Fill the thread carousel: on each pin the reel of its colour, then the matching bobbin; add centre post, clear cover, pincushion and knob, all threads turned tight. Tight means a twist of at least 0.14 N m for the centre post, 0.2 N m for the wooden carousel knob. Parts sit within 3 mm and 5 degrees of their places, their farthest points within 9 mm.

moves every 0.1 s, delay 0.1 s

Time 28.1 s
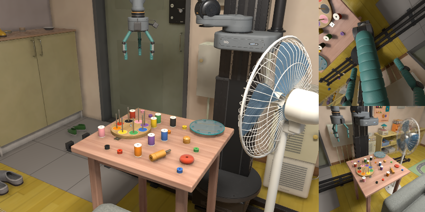C521 R475572605500600500413500549128e517457612

hold
B500495500
B500482500
B500466500
B500454500
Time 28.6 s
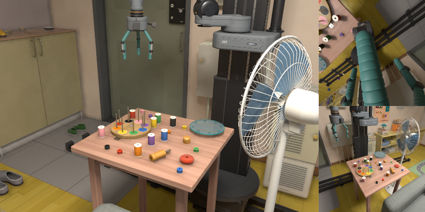C521 R472572606500600500413499549128e514457614

B500450500
B500453500
B500463500
B500479500
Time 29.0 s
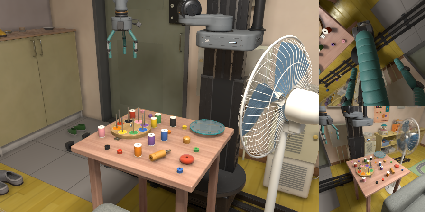C521 R452572617501600500413501549128e496457624

hold
hold
hold
hold
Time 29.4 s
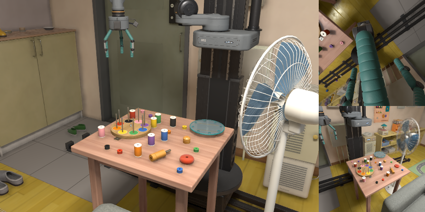C521 R450572618500600500413500549128e491457626

hold
hold
hold
hold
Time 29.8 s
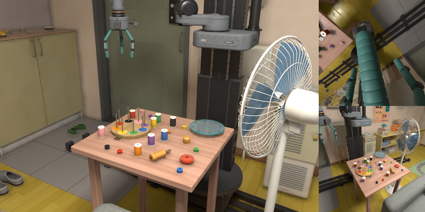C521 R450572619500600500413500549128e491457626

hold
hold
hold
R500499500e503502501
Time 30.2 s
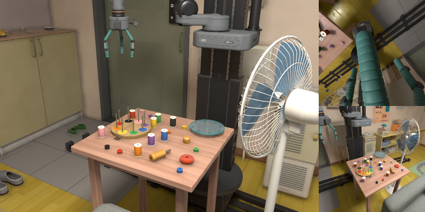C521 R450572619500600500413500549128e491457626

R500499500e505505501
Re507507501
Re509510501
Re509512502
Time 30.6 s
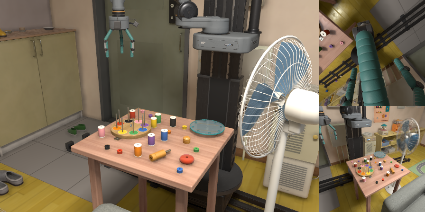C521 R450572619500600500413500549128e493459627

Re509512502
Re508511501
Re506510501
R500501499e504508501
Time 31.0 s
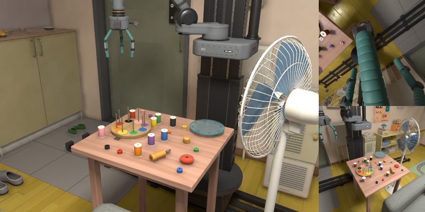C521 R450572619500600500413500549128e497464627

Re502505500
hold
hold
hold
R500503500
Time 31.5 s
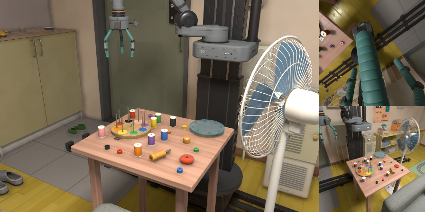C521 R450572618500600500413500549128e498466627

R500507500e500507500
R500513500e501514501
R500518500e501519501
R500522501e500521500
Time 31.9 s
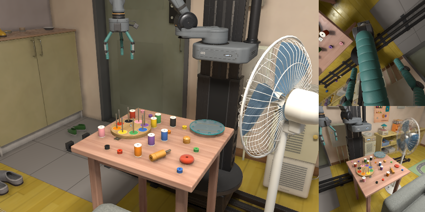C521 R450575618500600500413500549128e498469628

R500526501e498522499
R500525500e498522499
R500522499e500521500
R500520500e500521500
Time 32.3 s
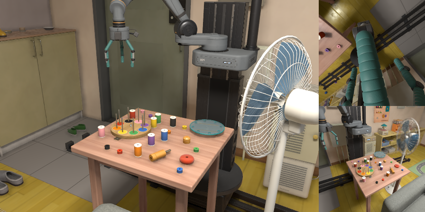C521 R450586619500600500413500549128e497479627

R500520500e500520500
R500521500e500520500
R500519500e501520500
R500519500e501520500
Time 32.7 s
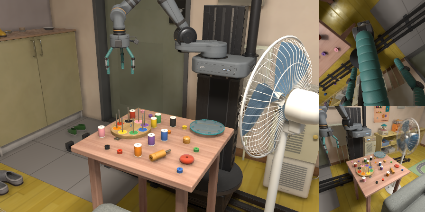C521 R450595619500600500413500549128e497488627

R500520500e500520500
R500521500e500520500
R500520500e500520501
R501520500e500520500
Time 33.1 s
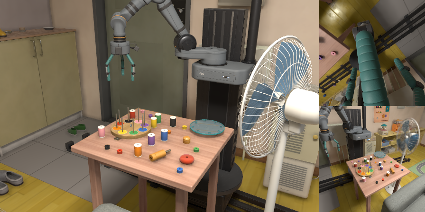C521 R449604619500600500413500549128e497497627

R500520500e500520500
R500520500e500520500
R500519500e501520500
R500518500e502520500
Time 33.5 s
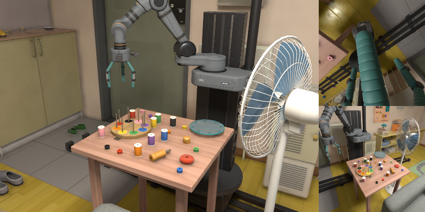C521 R450613619500600500413500549128e497506627

R500514500e503519501
R500509500e502512501
hold
hold
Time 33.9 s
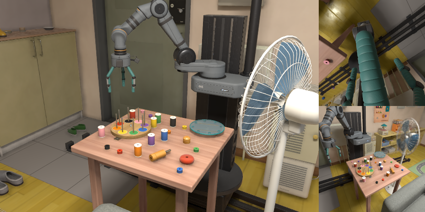C521 R450619619500600500413500549128e498514628

hold
hold
R501494496500500500460
R504487489500500500460
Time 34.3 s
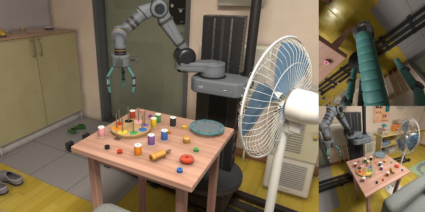C521 R450619618500600500413500549128e498514628

R508486476500500500460
R512490463500500500460
R514495456500500500460
R516499453500500500460
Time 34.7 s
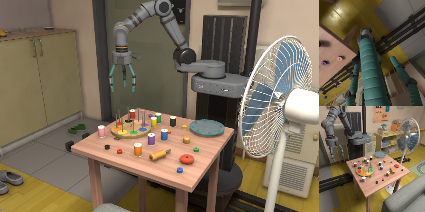C521 R454614606500600500413500549103e503511623

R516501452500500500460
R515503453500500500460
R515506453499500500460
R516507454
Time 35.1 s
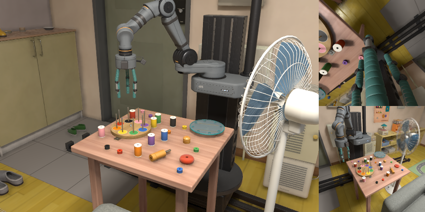C521 R460614585500600501413499549067e506511611

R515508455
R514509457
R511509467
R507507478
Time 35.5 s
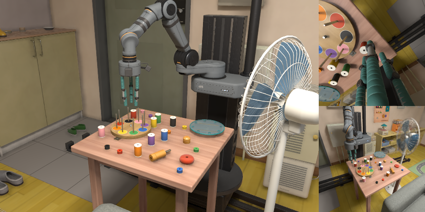C521 R467618566500600500413500549040e507513598

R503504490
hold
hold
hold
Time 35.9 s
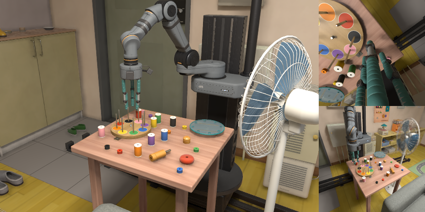C521 R468620562500600500413500549040e507515594

R500500500
R500499500
R502495501
R504491502
R510493504
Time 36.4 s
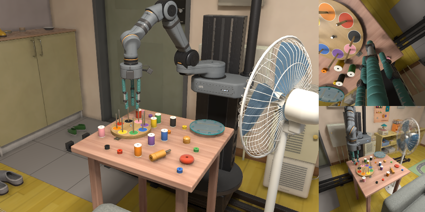C521 R468619562500600500413500549040e508514595

R516498506
R515505505501500499500
R511509504
R506508502
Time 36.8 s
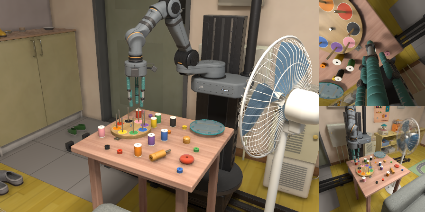C521 R474617565500600500413500549040e511512597

hold
hold
hold
R499507500
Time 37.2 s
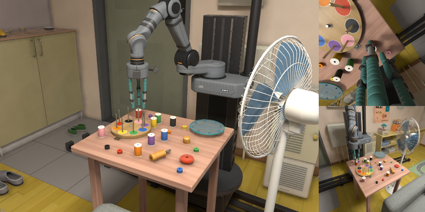C521 R475619565500600500413500549040e511512597

R499514500
R500519500
R501520500
R500517500
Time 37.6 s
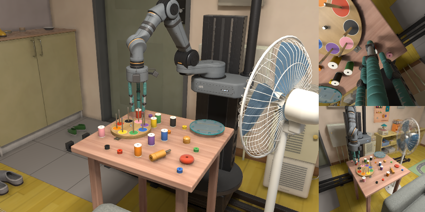C521 R475625565501600501413500549040e509513595

R500512500
R500506501
hold
hold
